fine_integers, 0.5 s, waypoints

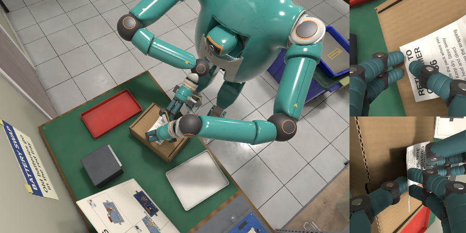R 460 -6 94, 79 2 -61, 61 1 79, 0, tips 0 -7 145, 12 7 146, -12 7 146. L 555 -10 84, 19 -50 -84, -86 34 -39, 6, tips 0 10 144, 12 -13 147, -12 -13 147. Base. Camera 782 206 911, -38 -22 -90, -61 79 6
46008,-583,9448,16626,16927,8321,0,0,-650,14491,1152,682,14625,-1151,666,14641,55458,-1041,8450,15350,-24774,8317,581,0,1016,14404,1152,-1270,14677,-1152,-1279,14678,0,0,0

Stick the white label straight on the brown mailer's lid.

46137,-597,9341,16915,17218,8022,0,0,-602,14442,1152,634,14577,-1151,617,14596,55561,-1010,7963,15379,-24779,8269,1247,0,1661,14654,1152,-1286,14693,-1152,-1319,14690,9,2,0
